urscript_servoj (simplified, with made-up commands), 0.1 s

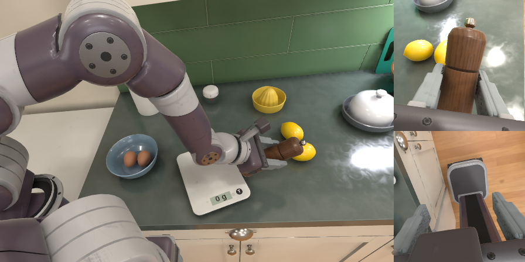R joints -39 12 22 100 0 46 39, 347 44 1155, 0 0 -100, 0 -100 0, 94. L joints 19 36 34 96 2 -41 161, 568 365 1038, 77 28 -58, 15 -95 -26, 47. Torso joints 850. Camera 436 6 1534, -11 68 -73, 99 2 -13
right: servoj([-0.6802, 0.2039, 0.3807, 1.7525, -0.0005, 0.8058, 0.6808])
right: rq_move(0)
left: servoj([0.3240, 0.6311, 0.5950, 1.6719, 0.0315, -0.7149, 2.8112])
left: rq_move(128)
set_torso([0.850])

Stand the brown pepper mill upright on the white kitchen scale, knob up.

right: servoj([-0.6803, 0.2030, 0.3814, 1.7534, -0.0010, 0.8044, 0.6813])
left: servoj([0.3104, 0.6051, 0.6557, 1.7143, 0.1122, -0.8930, 2.8734])
left: rq_move(155)
